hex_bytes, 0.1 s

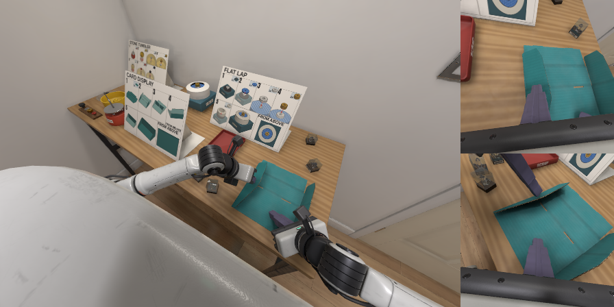R 149 540 188, -20 76 62, 95 0 30, 0. L 86 516 317, 51 81 27, 80 -34 -50, 0. Base. Head 29 49. Camera 1358, 0 75 66, 100 0 0

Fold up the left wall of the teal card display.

800800800800800800FFC800800800800800800FFF800800800800800
